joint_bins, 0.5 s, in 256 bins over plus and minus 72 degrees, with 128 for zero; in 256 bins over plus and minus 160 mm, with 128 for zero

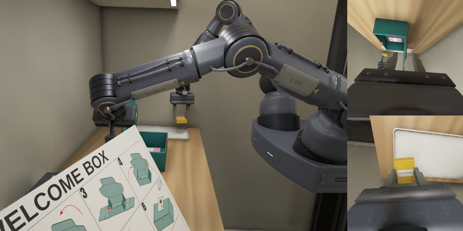R joints -1 35 -34 104 -8 33 65, 425 -406 888, 1 -11 -99, 100 9 0, 49. L joints 2 67 1 42 29 77 -104, 654 57 972, -6 -76 -64, 100 -8 0, 40. Torso joints 550. Base. Camera 559 813 1222, -8 -96 -26, -100 7 4

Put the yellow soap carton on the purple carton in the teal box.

119 123 135 129 119 132 113 101 128 128 128 128 128 128 128 94 128 128 128 128
